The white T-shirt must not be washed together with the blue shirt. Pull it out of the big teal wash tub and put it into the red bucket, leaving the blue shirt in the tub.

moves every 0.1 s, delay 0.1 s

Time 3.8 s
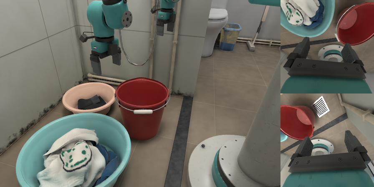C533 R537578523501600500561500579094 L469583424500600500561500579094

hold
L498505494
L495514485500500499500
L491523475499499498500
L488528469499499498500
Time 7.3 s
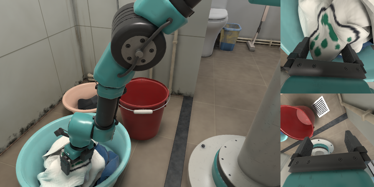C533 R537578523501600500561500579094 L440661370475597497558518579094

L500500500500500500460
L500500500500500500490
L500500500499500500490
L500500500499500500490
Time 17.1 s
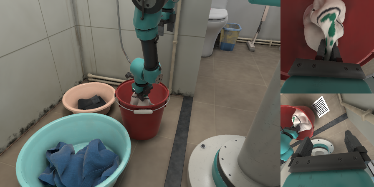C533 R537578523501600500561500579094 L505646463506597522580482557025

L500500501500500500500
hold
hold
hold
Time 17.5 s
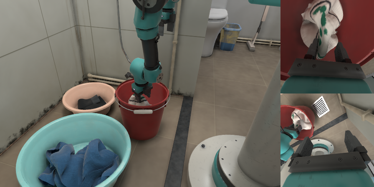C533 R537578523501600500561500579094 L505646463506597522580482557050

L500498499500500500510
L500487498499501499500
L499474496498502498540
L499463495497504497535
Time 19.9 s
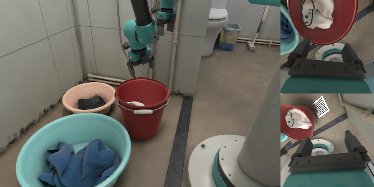C533 R537578523501600500561500579094 L504604457514598512585482549094

done
